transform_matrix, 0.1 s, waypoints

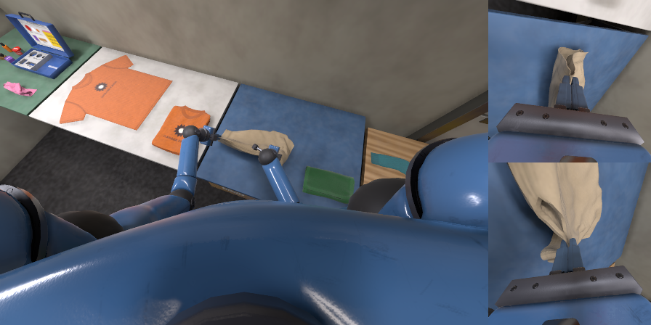R 459 -215 925, 43 -36 -83, 76 -36 55, 4. L 601 91 925, 38 -43 -82, 76 -35 54, 5. Base. Head -6 67. Camera 88 -6 1735, 38 -4 -92, -11 -99 0
right matrix: 0.493 0.756 0.430 0.459 0.862 -0.357 -0.361 -0.215 -0.119 0.549 -0.828 0.925; gripper: 0.004
left matrix: 0.525 0.761 0.381 0.601 0.828 -0.354 -0.434 0.091 -0.196 0.543 -0.816 0.925; gripper: 0.005
base: 0.000 0.000 0.000
head: -0.106 1.174

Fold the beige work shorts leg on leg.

right matrix: 0.483 0.760 0.434 0.439 0.868 -0.349 -0.354 -0.206 -0.117 0.548 -0.828 0.905; gripper: 0.000
left matrix: 0.519 0.765 0.381 0.581 0.833 -0.355 -0.424 0.100 -0.189 0.538 -0.822 0.904; gripper: 0.007
base: 0.000 0.000 0.001
